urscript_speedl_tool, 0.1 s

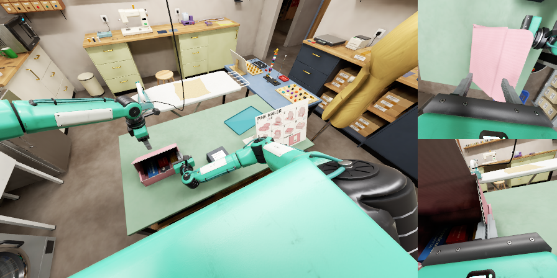R -179 710 443, -44 24 86, 89 1 45, 2. L -298 543 408, 0 100 -1, 46 -1 -89, 67. Base. Head -25 52. Camera 809, 0 79 62, 100 0 0

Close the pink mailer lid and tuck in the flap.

speedl(in_tool([0.000, 0.000, 0.000, 0.00, 0.00, 0.00]), a=5) # right
rq_move(255) # right
speedl(in_tool([-0.005, 0.090, 0.070, 0.19, 0.01, -0.01]), a=5) # left
rq_move(99) # left
set_base([0.000, 0.000, 0.00])
set_head([0.00, 0.00])
